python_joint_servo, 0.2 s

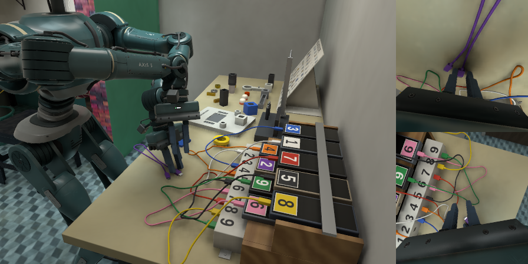R joints 102 31 -108 100 79 -91 126, 503 -184 122, 22 -35 -91, -85 -53 0, 20. L joints 88 -3 -109 85 67 -62 73, 462 -123 20, 35 -17 -92, 42 91 -1, 21. Torso joints 349. Base. Camera 751 -797 503, -28 85 -45, 95 31 1
right.servo_j([1.785, 0.534, -1.886, 1.739, 1.372, -1.593, 2.202])
right.gripper.move(0.020)
left.servo_j([1.543, -0.048, -1.901, 1.481, 1.170, -1.081, 1.266])
left.gripper.move(0.021)
torso.move(0.349)
base.move(0.000, 0.000, 0.000)

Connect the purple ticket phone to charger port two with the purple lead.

left.servo_j([1.533, -0.044, -1.907, 1.478, 1.161, -1.074, 1.265])
